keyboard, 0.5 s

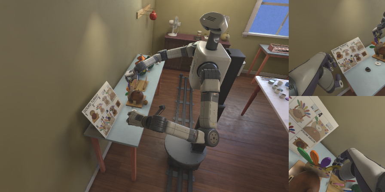R -103 786 1187, 3 97 26, -97 -4 26, 3, tips 14 37 124, 23 55 125, 6 56 124, -11 43 56, -22 42 51. L -30 682 618, -15 88 44, 86 34 -38, 13, tips 17 -27 106, 18 -66 108, 7 -44 74, -10 -41 66, -21 -39 60. Base. Camera 1708, 2 63 78, 100 -4 0

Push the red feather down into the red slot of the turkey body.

R> r25 w3 z20 thumb 1 -9 0 index 1 10 0 middle 0 9 0 ring 0 -2 5 little 1 -2 6
